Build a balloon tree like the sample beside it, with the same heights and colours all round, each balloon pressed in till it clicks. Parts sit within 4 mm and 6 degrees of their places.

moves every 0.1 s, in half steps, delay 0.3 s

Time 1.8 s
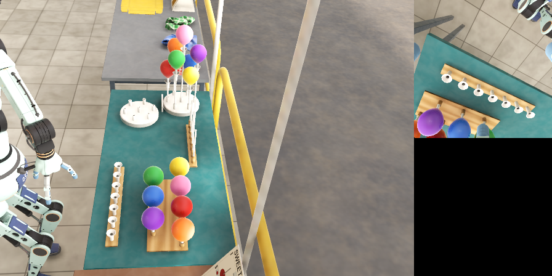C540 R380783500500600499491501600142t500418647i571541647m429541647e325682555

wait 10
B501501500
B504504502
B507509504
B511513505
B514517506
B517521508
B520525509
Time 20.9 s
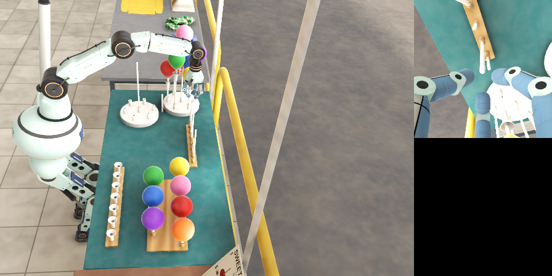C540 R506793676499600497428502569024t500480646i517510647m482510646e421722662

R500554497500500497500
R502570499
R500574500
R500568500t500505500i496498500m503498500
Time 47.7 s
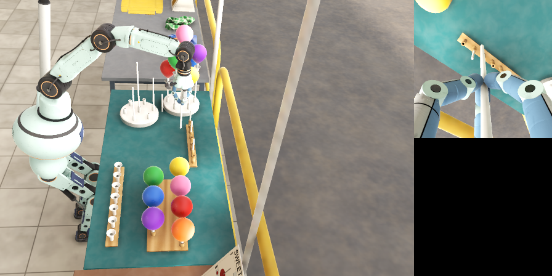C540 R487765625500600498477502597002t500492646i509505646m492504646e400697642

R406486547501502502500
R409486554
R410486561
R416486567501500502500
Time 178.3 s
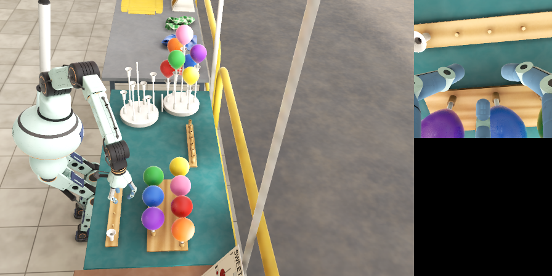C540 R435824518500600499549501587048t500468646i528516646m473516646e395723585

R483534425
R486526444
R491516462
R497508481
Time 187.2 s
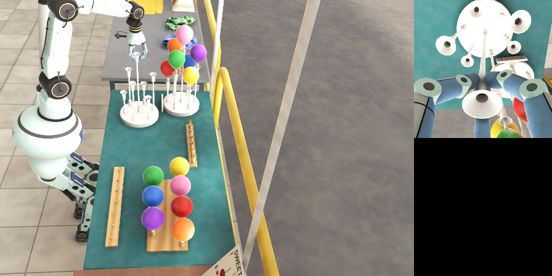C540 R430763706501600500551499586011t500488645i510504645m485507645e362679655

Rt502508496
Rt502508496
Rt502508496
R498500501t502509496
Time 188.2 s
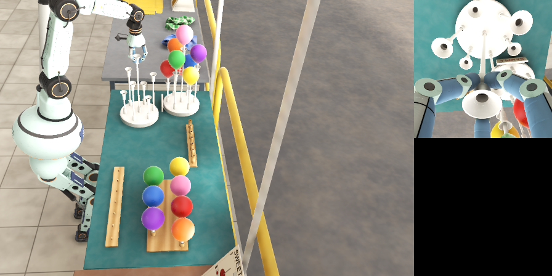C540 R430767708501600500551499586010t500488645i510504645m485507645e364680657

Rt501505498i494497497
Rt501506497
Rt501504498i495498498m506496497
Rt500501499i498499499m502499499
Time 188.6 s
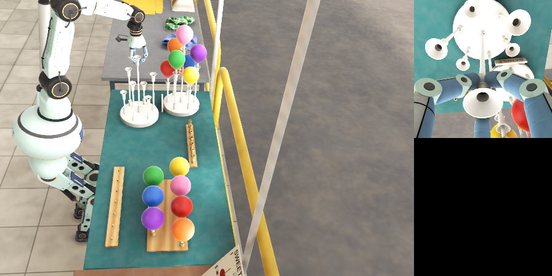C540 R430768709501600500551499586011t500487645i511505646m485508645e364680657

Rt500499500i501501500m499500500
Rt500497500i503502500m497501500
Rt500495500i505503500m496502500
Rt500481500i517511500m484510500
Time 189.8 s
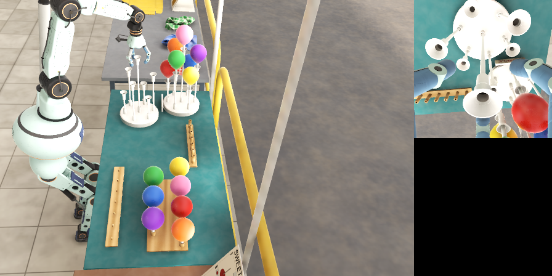C540 R430768709501600500551499586070t500457647i538521647m463521646e364680657

R500482500
R500462500
R500446500
R502438499500502500500
R506434495500504500500
R511436488500508500500
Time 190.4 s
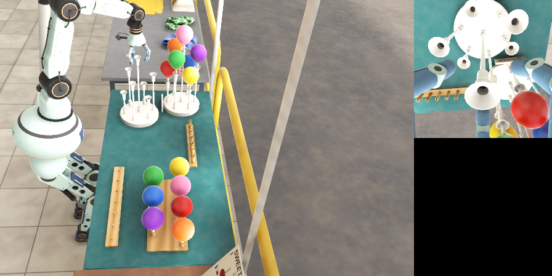C540 R430763709501600500551499586070t500457647i538521647m463521646e363680656

R519454473500508500500
R527476461500508500500
R535504452498510501500
R541526444498514501500
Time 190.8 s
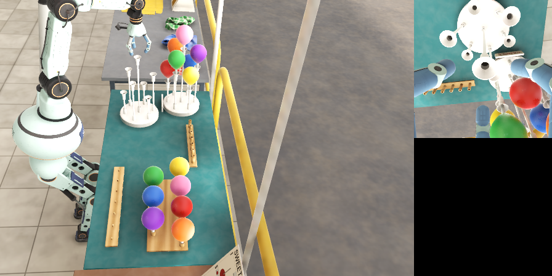C540 R432749707502600500554499584070t500457647i538521647m463521646e361679654

R546544440500516500500
R547558435500518500500
R547566435499520498500
R544568438499520498500
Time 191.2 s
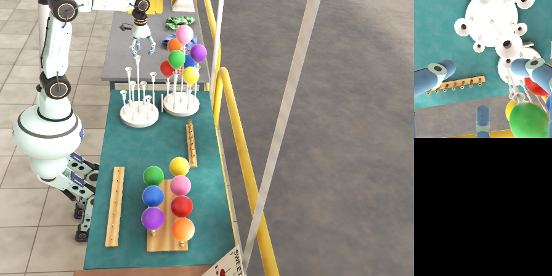C540 R440751695501600500562499579070t500457647i538521647m463521646e364680654

R543570439499520498500
R541572441499520498500
R541574444499518498500
R541576444499518498500
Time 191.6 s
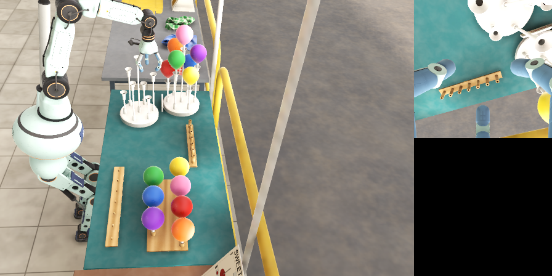C540 R450766681501600500573499569070t500457647i538521647m463521646e371682655

R541576444500518500500
R538574446500518500500
R536570450499514498500
R532562457499510498500
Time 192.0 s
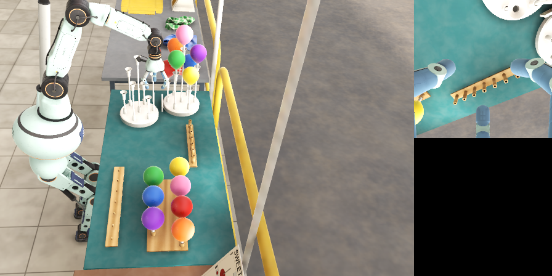C540 R459782668501600500582500558070t500457647i538521647m463521646e382686655

R524544469499508498500
R516530478
R506514489499502498500
hold
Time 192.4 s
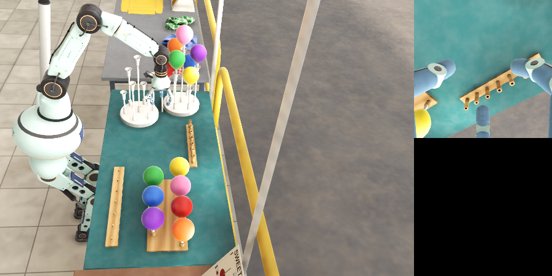C540 R467797658500600500587500549070t500457647i538521647m463521646e392692653

hold
hold
B500499500
B500495500
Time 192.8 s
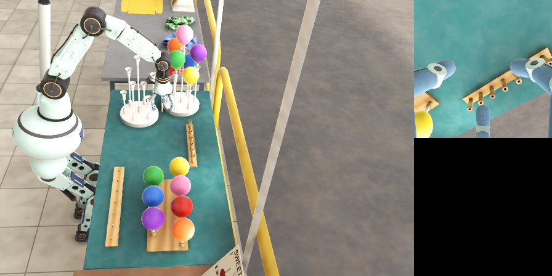C540 R468800656501600499588500548070t500457647i538521647m463521646e393692653

B499491500
B499486500
B499481500
B499477500
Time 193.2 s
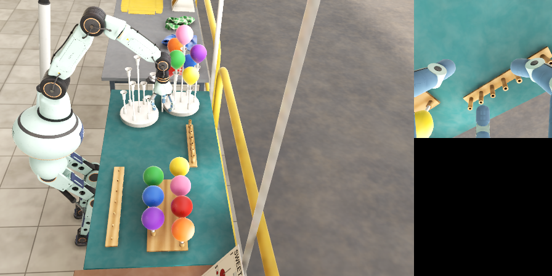C540 R469800654501600499588500548070t500457647i538521647m463521646e394692651

B499474499
B499471499
B499468500
B498466500
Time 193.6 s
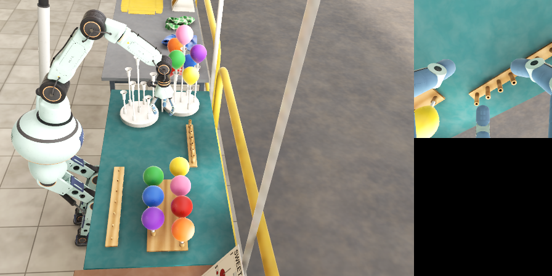C540 R471800644501600499588500548070t500457647i538521647m463521646e396692641

B498464500
B498463499
B499463499
B499465500
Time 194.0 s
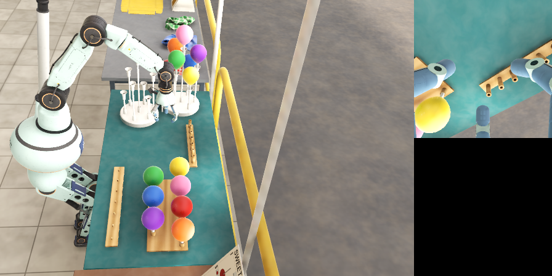C540 R474800630501600499588500548070t500457647i538521647m463521646e399692627

B498465500
B498467500
B499469499
B499472499
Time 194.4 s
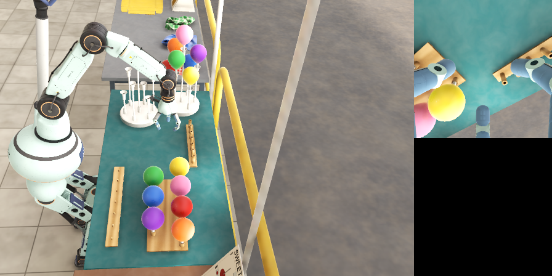C540 R478800614501600499588500548070t500457647i538521647m463521646e403692611

B499476500
B499480500
B499484500
B499488500
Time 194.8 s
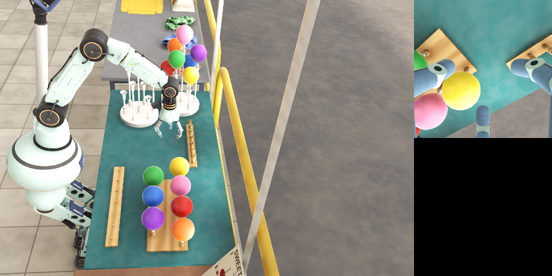C540 R481800601501600499588500548070t500457647i538521647m463521646e406692599

B500492500
hold
hold
hold
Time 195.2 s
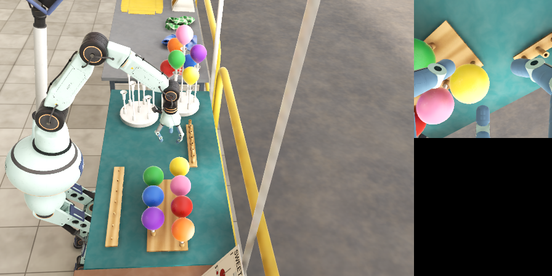C540 R482800596501600499588499548070t500457647i538521647m463521646e407692593

hold
hold
hold
hold
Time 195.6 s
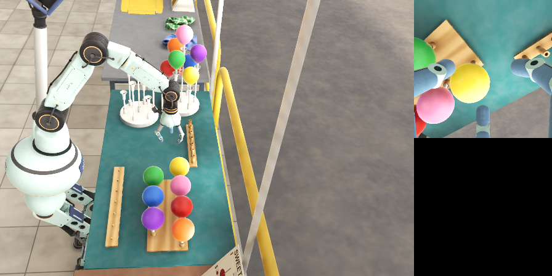C540 R482800596501600499588500548070t500457647i538521647m463521646e407692593

R496504480500502500500t500493500i506504500m494504500
R491508455500506500500t500481500i516510500m483510500
R485512431500512500500t500481500i516510500
R481516411500516500500
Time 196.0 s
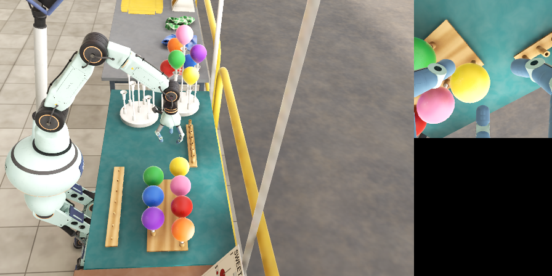C540 R482800594501600499588500547072t500456647i539522647m462522646e407692593

R479516399500518500500
R479518396500520500500
R478518395499522498500
R478518398498524501500
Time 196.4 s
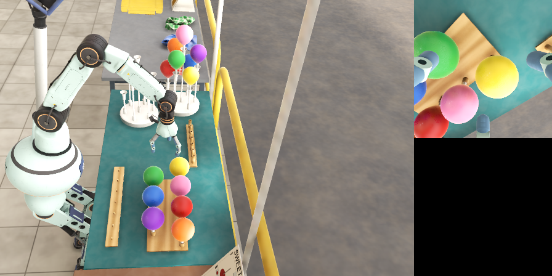C540 R478803576501600500593499537109t500437647i554531647m446531646e406692587

R479518396498522501500
R479518396497520500500
R480516406499518498500
R483514419500514500500
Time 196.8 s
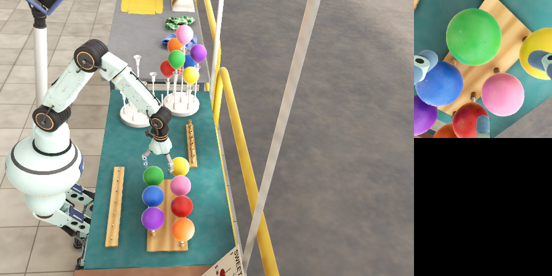C540 R473807553501600500598499520109t500437647i554532647m446531646e408693578

R488510440498510501500
R493508461
R497504481
hold
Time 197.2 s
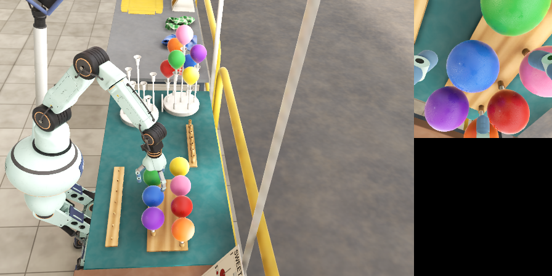C540 R469810535501600500600499509110t500437647i554532647m446531646e409695570

hold
R498500501500502500500
hold
R500504500500500500500
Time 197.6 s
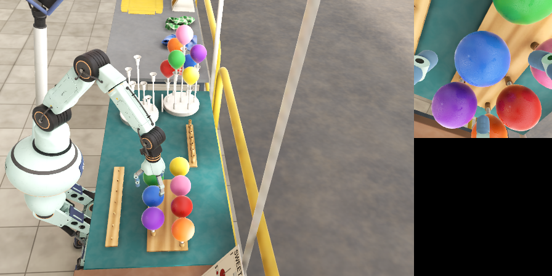C540 R469811532501600499600499509110t500437647i554532647m446531646e410696569

R498522501
R497544500
R499568498
R500584500t500507500i496497500m505497500
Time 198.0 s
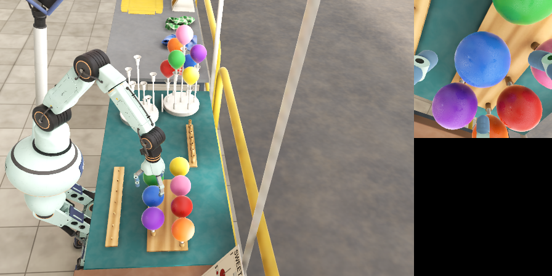C540 R469813532501600499600500508110t500437647i554532647m446531646e410697569

R500590500
R500584500t500505500m505497500
R498566501i496498500m505497500
R500544500i496498500m505497500
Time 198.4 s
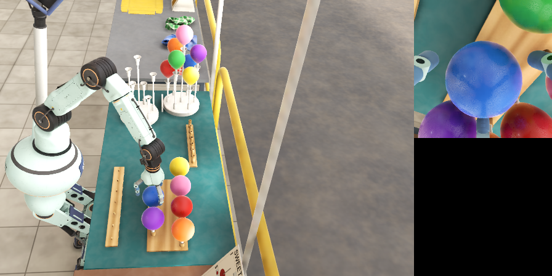C540 R469830532500600499600500508102t500442647i552530647m449529646e418704565

R500522500t500501500i496498500m505497500
Rt500503500i496498500m505497500
Rt500504500i496498500m505497500
Rt500504500i496498500m505497500
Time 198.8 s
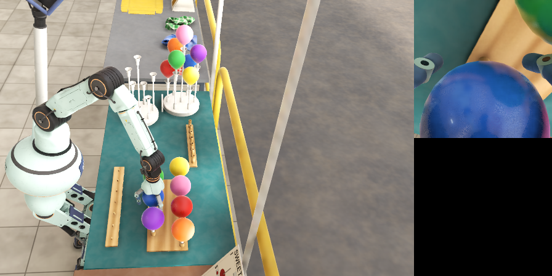C540 R469841532501600499600499508094t500443647i548527647m454526646e423710562

Rt500503500i496497500m504497500
Rt500504500i496497500m504498500
Rt500505500i496497500m504498500
Rt500505500i496498500m504498500
